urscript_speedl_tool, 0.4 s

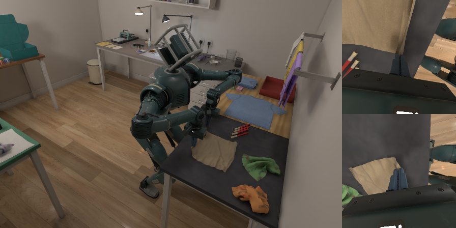R 173 747 808, 5 100 1, -86 4 51, 2. L 282 753 1007, 1 100 -5, -86 3 51, 2. Base. Camera 1592, 4 57 82, 100 -6 0

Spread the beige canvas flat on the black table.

speedl(in_tool([-0.005, -0.112, -0.124, 0.19, -0.01, -0.01]), a=5) # right
rq_move(255) # right
speedl(in_tool([0.005, -0.112, -0.124, 0.19, 0.00, 0.01]), a=5) # left
rq_move(255) # left
set_base([0.000, 0.000, 0.000])
